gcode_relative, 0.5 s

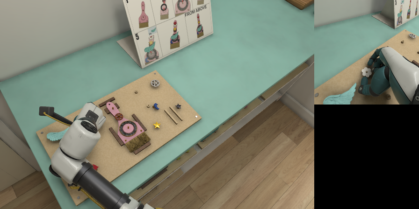R 719 -227 7, 45 14 -88, 30 -95 0, 20, tips 17 22 107, 17 71 108, 7 43 74, -10 41 66, -22 39 60. Base. Camera 343 -71 670, 29 -48 -83, -76 -64 10

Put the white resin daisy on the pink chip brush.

G91 G1 X-0.4 Y0.8 Z-0.4 A0.0 B0.0 C0.0 S0.0
M100 (thumb) 1.1 12.1 0.0
M100 (index) 2.1 -13.1 -0.8
